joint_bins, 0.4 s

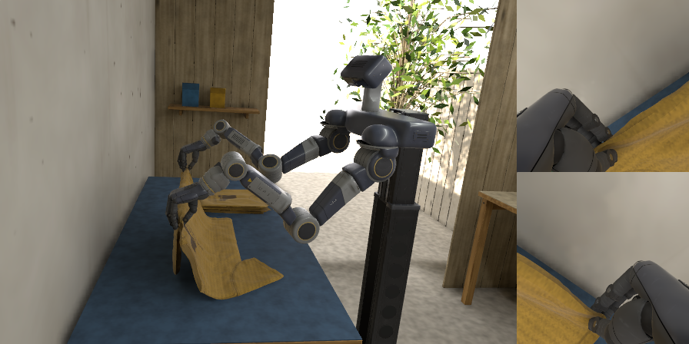R joints -11 69 57 70 -22 -74 -45, 688 -336 1041, 22 0 -98, 98 1 22, 0, tips 16 35 125, 22 50 126, 5 51 126, -12 47 122, -28 49 110. L joints 9 53 4 74 6 -78 -10, 685 282 1041, 21 0 -98, -98 -1 -21, 0, tips 15 -31 123, 21 -46 124, 3 -45 124, -12 -47 122, -27 -49 109. Torso joints 603. Base. Camera 619 1414 1494, -14 -96 -25, -99 12 7

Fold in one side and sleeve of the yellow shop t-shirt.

126 130 126 135 131 127 127 0 128 128 128 128 128 128 128 128 128 128 128 128 128 128 128 128 129 129 133 130 128 128 0 128 128 128 128 128 128 128 128 128 128 128 128 128 128 128 128 128 128 128
